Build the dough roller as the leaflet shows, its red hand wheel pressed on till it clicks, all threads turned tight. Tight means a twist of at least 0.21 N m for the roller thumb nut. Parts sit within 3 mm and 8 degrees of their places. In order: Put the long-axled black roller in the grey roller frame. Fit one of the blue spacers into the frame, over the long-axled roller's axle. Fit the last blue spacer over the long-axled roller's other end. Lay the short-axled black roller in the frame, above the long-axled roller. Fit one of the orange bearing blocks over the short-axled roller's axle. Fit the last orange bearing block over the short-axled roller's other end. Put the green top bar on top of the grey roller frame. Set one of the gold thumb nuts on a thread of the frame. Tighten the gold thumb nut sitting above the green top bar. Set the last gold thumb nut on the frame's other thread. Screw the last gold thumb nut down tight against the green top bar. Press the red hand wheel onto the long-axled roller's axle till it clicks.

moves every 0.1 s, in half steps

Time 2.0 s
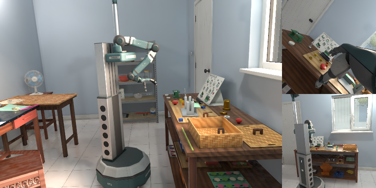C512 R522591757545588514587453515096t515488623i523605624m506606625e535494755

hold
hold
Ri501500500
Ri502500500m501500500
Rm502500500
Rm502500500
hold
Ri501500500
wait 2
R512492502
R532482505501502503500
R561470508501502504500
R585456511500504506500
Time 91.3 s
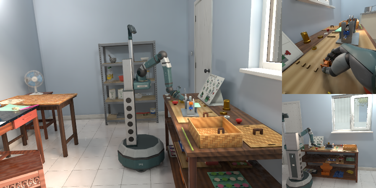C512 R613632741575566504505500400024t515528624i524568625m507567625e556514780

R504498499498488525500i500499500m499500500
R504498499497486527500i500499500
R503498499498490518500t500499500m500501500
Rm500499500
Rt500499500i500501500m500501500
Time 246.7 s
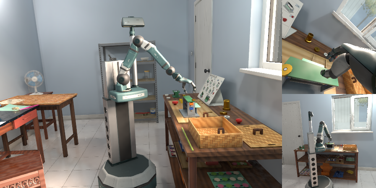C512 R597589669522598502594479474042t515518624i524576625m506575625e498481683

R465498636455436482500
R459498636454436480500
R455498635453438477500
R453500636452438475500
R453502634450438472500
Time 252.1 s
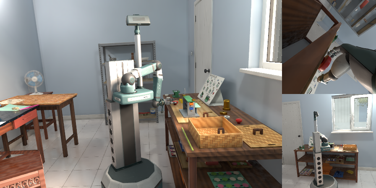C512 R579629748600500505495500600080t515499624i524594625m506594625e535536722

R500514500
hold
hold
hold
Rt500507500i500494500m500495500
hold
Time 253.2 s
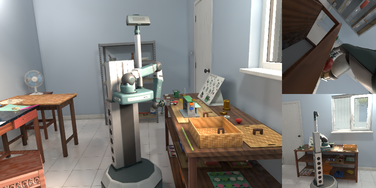C512 R579630748600500505495500600057t515511624i524582625m506584625e536538722

Rt500504500i500495500m500495500
Rt500499500i499500500m500495500
Rt500499500m500495500
Rm500495500
Rt500502500i500499500m501500500
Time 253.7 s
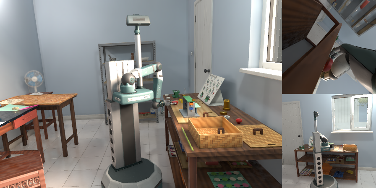C512 R579630748600500505495500600055t515510624i523581625m506578625e536538722

Rt501517499i500492500m500495499
Rt502532494i499485498m499488496
Rt503540489i499481496m499481494
Ri498480496
R500494500t503539488i498479496m500478493
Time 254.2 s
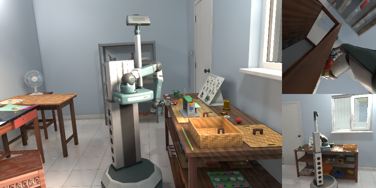C512 R579630748600500505495500600046t516516624i525574625m505580625e536538722

R500482500i497484497m501476493
R500468500t502537489
R500456500
R501450496493500502500
R505452493484502503500
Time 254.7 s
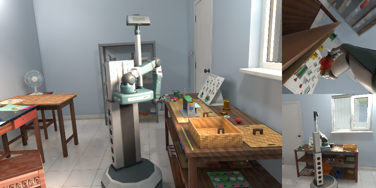C512 R579621747600501505495504600045t516516624i525574625m505579625e533528720

R511464487472502507500
R517480482460502512500
R519494477448500516500
R520500473440496521500
R523500470436494525500
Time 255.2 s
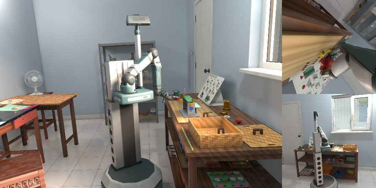C512 R584618742599516503491545589045t516517624i525574625m505580625e527507711

R523500470438490527500
R521500469440486528500
R522500467443484531500
R522502467446482534500
R524500468449480537500
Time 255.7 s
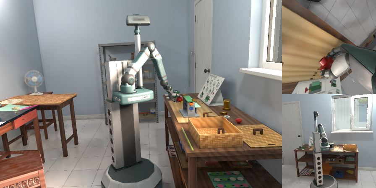C512 R589619734591542502463577552045t516517624i525574625m505580625e520494700

R524500468451476538500
R523500465454474541500t501537488m501476492
R523502464460474543500
R523502464466474543500
R519504458474478538500
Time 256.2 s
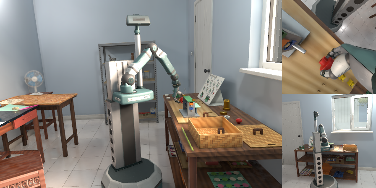C512 R595620725569572500428569510045t516517624i525574625m505580625e525497697

R513506450482484528500
R506508451490490518500
R500506462
R500504477499500502500
hold
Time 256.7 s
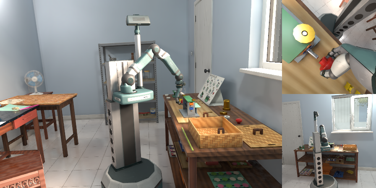C512 R596622715561579500421561501045t516517624i525574625m505580625e530500694

hold
hold
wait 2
R501500498499500504500
R503498499498498506500
R503498497498496506500
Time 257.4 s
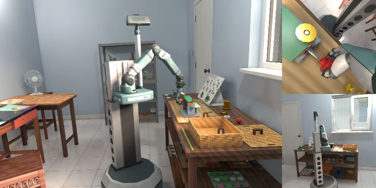C512 R596622715559581499419559500045t516517624i525574625m505580625e530500694

R501498496497496508500
R501500496497498508500
R503500497497498508500
R503500497497496508500
R503498497497496508500
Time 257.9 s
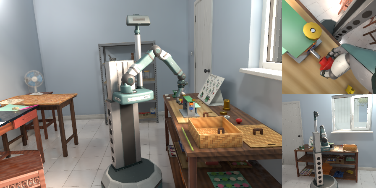C512 R596622714553585499415553496045t516517624i525574625m505580625e532502694

R501498496497496508500
R502498494497498508500
R500500489498498506500t500537489
R501500485
R500500483499500502500
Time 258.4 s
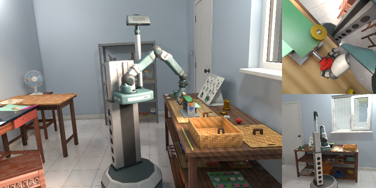C512 R597622712549587498413549493045t514517624i525573625m505580625e534504694

R501498485
hold
hold
hold
R500500494
R498500489
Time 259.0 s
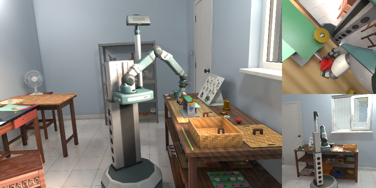C512 R597622710548588498413548494045t514516624i525573625m505580625e534504692

R498500487t503537488m501475492
R500500487500498500500
R500500487
R500500489
hold
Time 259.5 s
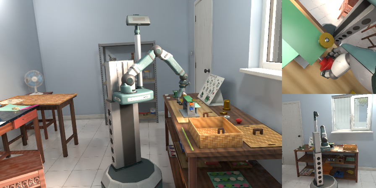C512 R596621707548588499413548493045t514517624i524573625m506580625e534503691

hold
R500502500
R501502504
R499502508500500500500
R499502510
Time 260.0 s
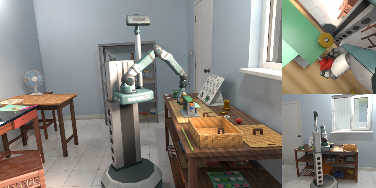C512 R596621708548588499413548493045t516516624i525573625m506580625e534503691

hold
hold
Rt502537488i496485496
R501502504
hold
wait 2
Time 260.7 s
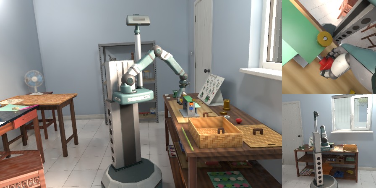C512 R596621708548588499413548493045t516516624i525573625m506579625e534503692

R500502500502502494500
R499500497503502491500
R499500496
R501500492
R501500492
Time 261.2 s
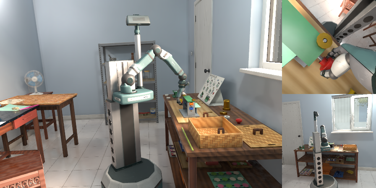C512 R596621708552585500415552494045t515516624i524573625m506580625e533501691

R501500492
R500500494
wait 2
Rt501520496i498493499m501487497
Rt501500500i501500500m500499500
Rt500498500i500502500m500502500
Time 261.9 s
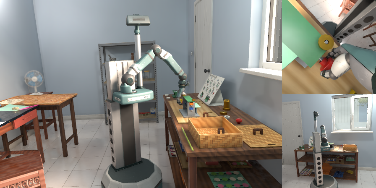C512 R596621707552585500415552495046t514516624i524573625m505581626e533501690

Rt501496500i500504500m500504500
Rt501489500i500511500m501509500
Rt501478499i500522500m501523499
Rt500484500i500518501m501516500
Rt500492500i500512500m501505499
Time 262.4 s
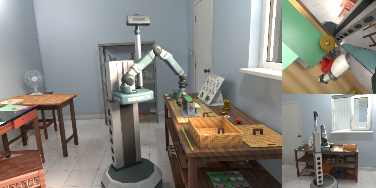C512 R597621706552585500415552495086t515496624i524594626m506601626e533501690

hold
hold
R501500504
R501500515
R501500528
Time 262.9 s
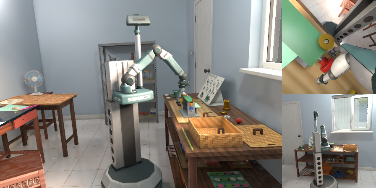C512 R597621708552586499415552495087t515496624i524597625m506598625e533502691

R502500537499500502500
R500496538
R497488539497500501500
R492472529
R485452512
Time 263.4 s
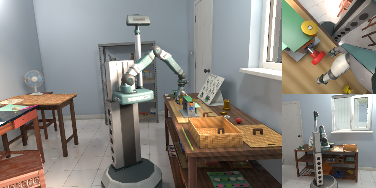C512 R596619717551586498414551494087t515496624i524597625m506598625e532502696

R478428497
R474406489
R470396488
R469396487
R472408488
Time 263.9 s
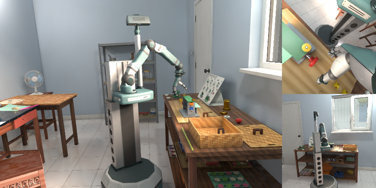C512 R589595715551586498414551494087t515496624i524597625m506598625e518489690

R479426493
R487448495
R491466497500498500500
R494480498
hold
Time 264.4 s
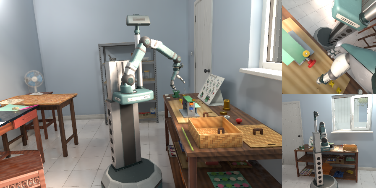C512 R585582714551586499414551493087t515496624i524597625m506598625e510483686

hold
hold
hold
hold
hold
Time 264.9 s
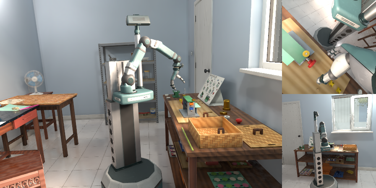C512 R585582714551586499414551493087t515496624i524597625m506598625e510483686

hold
hold
hold
hold
hold
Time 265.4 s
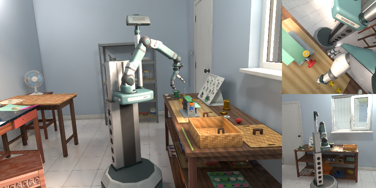C512 R585582714551586499414551493087t515496624i524597625m506598625e510483686

done
